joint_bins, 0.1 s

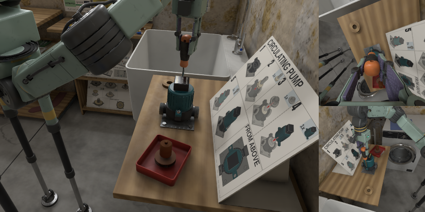R joints 13 120 -71 87 -59 108 -2, 595 298 235, 1 0 -100, 100 -6 1, 31. Torso joints 602. Base. Camera 790 -364 511, -31 74 -60, 92 40 2

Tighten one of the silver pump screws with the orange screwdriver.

128 128 127 128 128 127 171 46 129 128 128 128
